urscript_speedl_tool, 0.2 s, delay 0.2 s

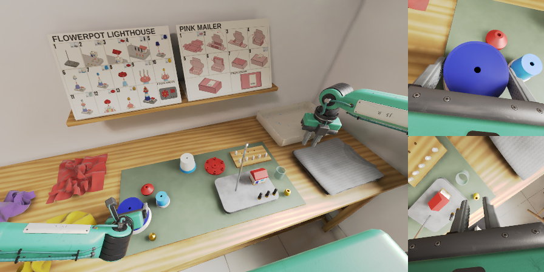R 416 511 495, 0 100 0, 96 0 -26, 23. L -282 689 304, -19 67 72, 97 0 26, 99. Base. Head -15 44. Camera 1552, 0 69 72, 100 0 0

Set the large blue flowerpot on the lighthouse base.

speedl(in_tool([0.000, 0.000, 0.000, 0.00, 0.00, 0.00]), a=5) # right
rq_move(202) # right
speedl(in_tool([0.064, 0.005, -0.059, 0.00, 0.00, 0.00]), a=5) # left
rq_move(49) # left
set_base([0.000, 0.000, 0.00])
set_head([0.00, 0.00])
